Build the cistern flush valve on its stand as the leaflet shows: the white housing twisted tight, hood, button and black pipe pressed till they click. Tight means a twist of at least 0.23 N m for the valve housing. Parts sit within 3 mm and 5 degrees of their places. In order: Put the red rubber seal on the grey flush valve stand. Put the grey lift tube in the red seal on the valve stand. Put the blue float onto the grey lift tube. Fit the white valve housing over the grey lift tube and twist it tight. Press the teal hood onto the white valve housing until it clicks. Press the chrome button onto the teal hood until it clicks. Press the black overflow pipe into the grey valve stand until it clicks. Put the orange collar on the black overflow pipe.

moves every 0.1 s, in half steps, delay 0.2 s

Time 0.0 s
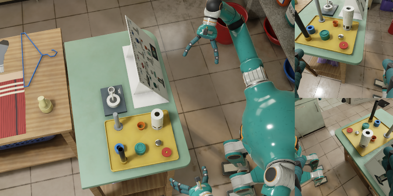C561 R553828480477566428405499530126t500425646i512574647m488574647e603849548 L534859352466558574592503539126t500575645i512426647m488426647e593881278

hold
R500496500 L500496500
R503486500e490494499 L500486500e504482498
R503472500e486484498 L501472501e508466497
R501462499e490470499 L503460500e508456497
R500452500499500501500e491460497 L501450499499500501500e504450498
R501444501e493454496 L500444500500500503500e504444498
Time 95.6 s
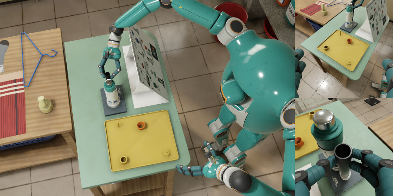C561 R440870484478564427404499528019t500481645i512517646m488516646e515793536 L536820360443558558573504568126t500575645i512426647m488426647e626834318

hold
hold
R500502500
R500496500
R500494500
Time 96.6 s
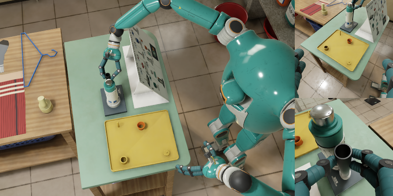C561 R440871484478564427404499528019t500481645i512518647m488516646e515793536 L536819360443558558573504568126t500575645i512426647m488426647e626834318

Rt500499500i500501500m500501500
Rt500498500i500502500m500502500
Rt500497500i500503500m500504500
R500502500t500496500i500504500m500505500
Rt500488500i500513500m500514500
Rt500490500
hold
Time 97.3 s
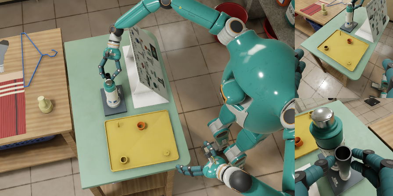C561 R440870483478564427404499528028t500476645i512521647m488521646e515793536 L536820360443558558573504568126t500575645i512426647m488426647e626834318

Rt500497500
hold
hold
R500498503
R505488515
R508474527499502499500
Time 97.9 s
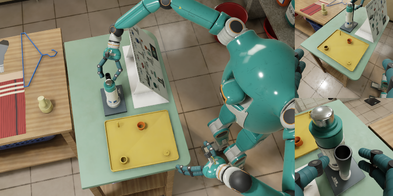C561 R440870484478564427404499528048t500467645i512532647m488532646e515793536 L536820360443558558573504568126t500575645i512426647m488426647e626834318

R508466521492506500500
R506462508484508499500
R503454494477512498500
R499444483473516500500
R496438466470518500500
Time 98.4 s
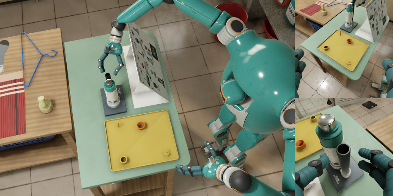C561 R441862487475558423406502533048t500467645i512532647m488532646e520790543 L536820360443558558573504568126t500575645i512426647m488426647e626834318

R491438448470520500500
R487446428477520498500
R485456413484520496500
R488474401491518495500
R496492398497518492500
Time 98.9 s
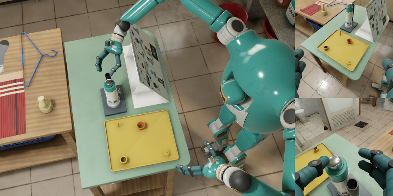C561 R439846474461539417413513547048t500467645i512532647m488532646e522788546 L536820360443558558573504568126t500575645i512426647m488426647e626834318

R505510398504518490500
R512524402509516487500
R521538407515514484500
R529548415518514484500
R538558426522512482500
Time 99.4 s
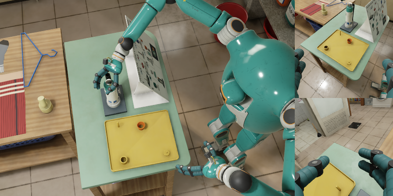C561 R439847446452545425423520561048t500467645i512532647m488532646e516786532 L536820360443558558573504568126t500575645i512426647m488426647e626834318

R546564436523512481500
R550564446526510481500
R554568460529510481500e495476405
R556564472528510482500e499488425
R560566482528510479500e495506444
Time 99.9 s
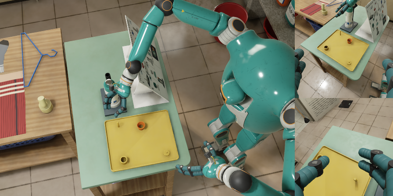C561 R451865428455568442434518573048t500467645i512532647m488532646e512780509 L536820360443558558573504568126t500575645i512426647m488426647e626834318

R562560489528508479500e490522466
R565564498528508479500e485540484
R564558508528508479500e484544491
R560550515528508479500e491532483
R557548521526508478500
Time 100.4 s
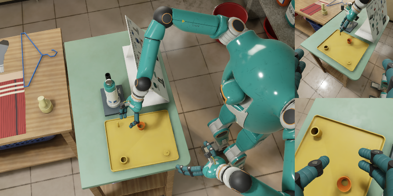C561 R468883426466588467444510582048t500467645i512532647m488532646e509787500 L536820360443558558573504568126t500575645i512426647m488426647e626834318

R550538522523508481500
R540532521518508484500
R526520516512506490500
R512508508
R503502503501500499500
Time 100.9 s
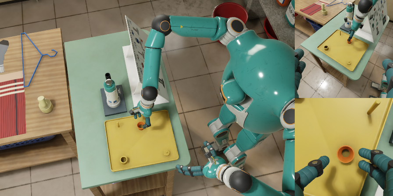C561 R482894432481597488451501587048t500467645i512532647m488532646e508791495 L536820360443558558573504568126t500575645i512426647m488426647e626834318

hold
hold
R494522497
R491542495
R491548495
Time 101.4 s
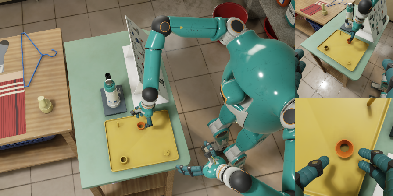C561 R483895432482598489451501587048t500467645i512532647m488532646e508793494 L536820360443558558573504568126t500575645i512426647m488426647e626834318

R491542495501500501500
R493536496
R496530496
R497518497
hold
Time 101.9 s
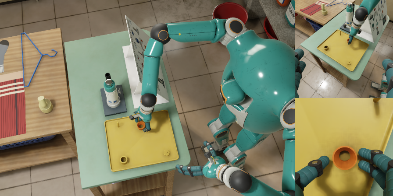C561 R481907431482598491451500587048t500467645i512532647m488532646e507801490 L536820360443558558573504568126t500575645i512426647m488426647e626834318

hold
hold
Rt500505500i500495500m500495500
hold
Rt500505500i500495500
Rt500505500i500495500m500495500
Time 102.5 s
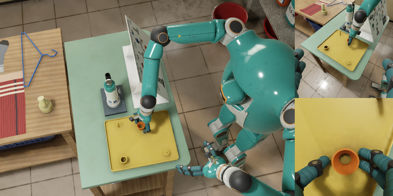C561 R481908431482598490452500587045t500469645i512531647m488531646e507802490 L536820360443558558573504568126t500575645i512426647m488426647e626834318

Rt500505500i500495500m500495500
Rt500505500i500495500
Rt500505500i500495500m500495500
Rt500505500i500495500m500496500
R499490501t500500499i500499500m500496500
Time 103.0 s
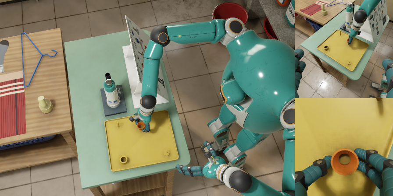C561 R481908431482598490452500587031t500476646i512524647m488524646e507802490 L536820360443558558573504568126t500575645i512426647m488426647e626834318

R497472503t500502499i500498499m500499500e503478506
R493450507500498500500t500506498i500495498m500497499e503462517
R488428516500496500500t500511497i500492498m500495498e504454534
R481416526501492499500t500513496i500491497m500493497e506454549
R472406534501484499500t500511497e511454559
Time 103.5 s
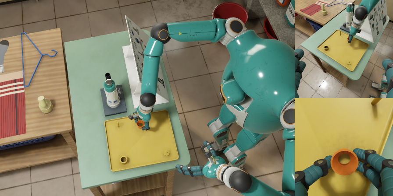C561 R479900432482598490451500587028t500477645i512522647m488521647e507794494 L536820360443558558573503568126t500575645i512426647m488426647e626834318

R469408539503478497500m500492498e511460562
R466410542503478497500
R465412544503476497500
R462410547501472499500
R459416552501472499500
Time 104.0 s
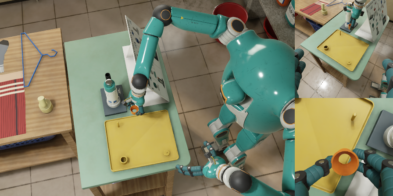C561 R472875442485598489437499577026t500478645i512522646m488521646e510784510 L536820360443558558573503568126t500575645i512426647m488426647e626834318

R455420557503472497500
R451424558503472497500
R450430560503472497500
R447438566503474497500e506494514
R443450573501474499500
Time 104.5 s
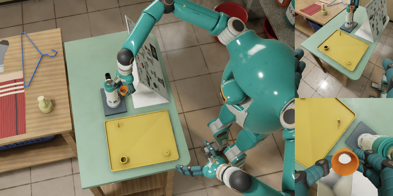C561 R460853457490599486418500558026t500478645i512522646m488521646e513782522 L536820360443558558573504568126t500575645i512426647m488426647e626834318

R442468574503478500500
R442492571503482500500
R450520560501486499500
R463548545501490499500
R477558531
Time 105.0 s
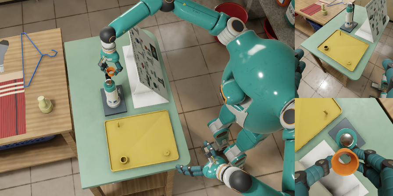C561 R445844477494599486408500540026t500478645i512522646m488521646e512786522 L536820360443558558573504568126t500575645i512426647m488426647e626834318

R489552515
R496534504500500503500
hold
hold
R500500500
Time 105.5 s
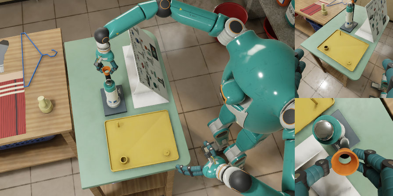C561 R440856482495599486407500537026t500478645i512522646m488521646e510792523 L536820360443558558573504568126t500575645i512426647m488426647e626834318

hold
hold
R500508497503500500500
R500516497
R500518497503500500500
R501516499
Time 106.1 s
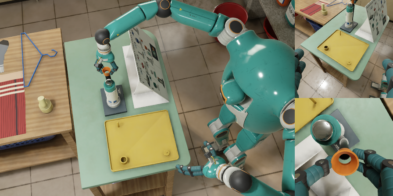C561 R440858482495599488407500537026t500478645i512522646m488521646e510792522 L536820360443558558573504568126t500575645i512426647m488426647e626834318

R501516499
R499516501
R500516500
R500514500
hold
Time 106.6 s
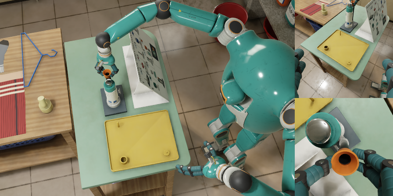C561 R440862482495599488407499537026t500478645i512522646m488521646e509794522 L536820360443558558573504568126t500575645i512426647m488426647e626834318

R500502500
Re500494494
hold
hold
Rt500508497i500494499m500494498
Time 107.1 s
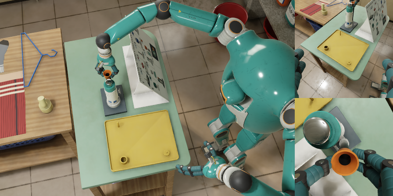C561 R440863482494599488407499537026t500478645i512522646m488521646e510793521 L536819360443558558573504568126t500575645i512426647m488426647e626834318

Rt500503500i500498500m500498500
Rt500499500i500501500m500501500
Rt500498500i500502500m500502500
Rt500497500i500503500m500503500
Rt500496500i500504500m500504500
Rt500488500i500512500m500512500
Ri500510500
hold
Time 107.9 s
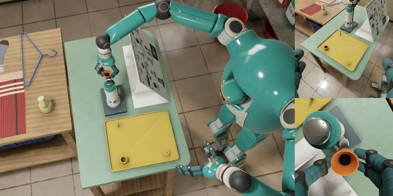C561 R440863482495599488407499537034t500474646i512526647m488525646e509794521 L536820360443558558573504568126t500575645i512426647m488426647e626834318

hold
hold
hold
R500496500
R501480501
R503460506
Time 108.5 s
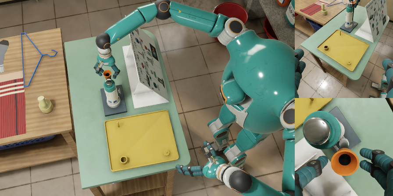C561 R440863482495599488407499537053t500464646i512535647m488535646e509794521 L536820360443558558573504568126t500575645i512426647m488426647e626834318

R504450507493500502500
R506446508485500505500
R513446509475500509500
R523446510468500511500
R532448510466500513500
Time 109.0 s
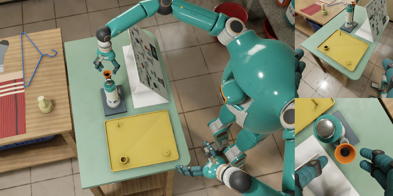C561 R442851483492598481407499537053t500464646i512535647m488535646e514788531 L536820360443558558573504568126t500575645i512426647m488426647e626834318

R537452510466500513500
R541452508465500511500
R541454508465500511500
R541456508468498511500
R539462508471498511500
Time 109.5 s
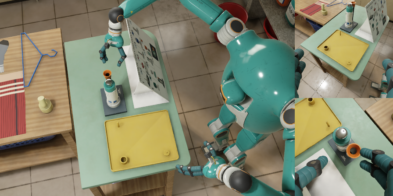C561 R451837485480585451407500537053t500464646i512535647m488535646e528787553 L536820360443558558573504568126t500575645i512426647m488426647e626834318

R530470506476500508500
R519478504483500503500
R509488503
R501498501497500500500
hold
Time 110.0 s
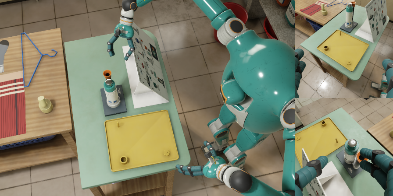C561 R459828487474571435407500537053t500464646i512535647m488535646e538788563 L536820360443558558573504568126t500575645i512426647m488426647e626834318

hold
hold
hold
R501502499
hold
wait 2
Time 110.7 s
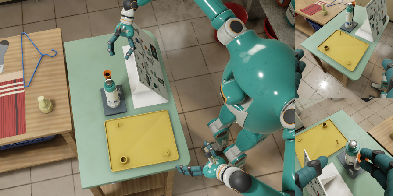C561 R459828487474571434407500537053t500464646i512535647m488535646e538788563 L536820360443558558573504568126t500575645i512426647m488426647e626834318

hold
hold
hold
hold
hold
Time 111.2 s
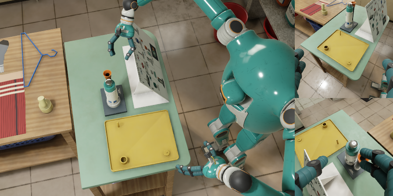C561 R459828487474571434407500537053t500464646i512535647m488535646e538788563 L536820360443558558573504568126t500575645i512426647m488426647e626834318

hold
hold
hold
hold
hold
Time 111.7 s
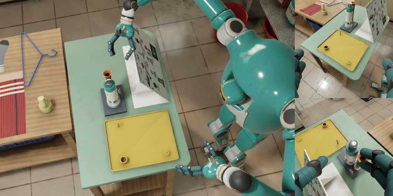C561 R459828487474571434407500537053t500464646i512535647m488535646e538788563 L536820360443558558573504568126t500575645i512426647m488426647e626834318

done
